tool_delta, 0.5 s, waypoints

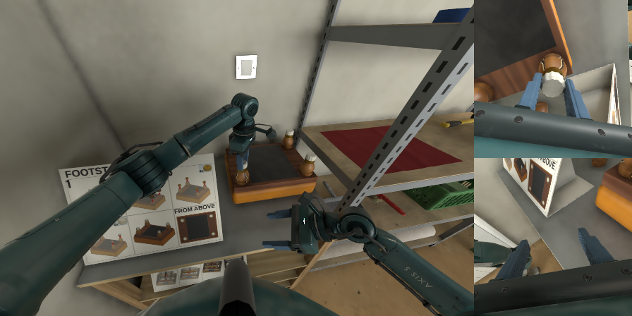R 95 447 226, -79 57 23, 27 0 96, 76. L 20 374 431, 0 100 0, -41 0 -91, 35. Base. Head 0 39. Camera 562, 0 63 78, 100 0 0

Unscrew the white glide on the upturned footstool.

R500500500 L499498500500500429512 B500500500 E501500
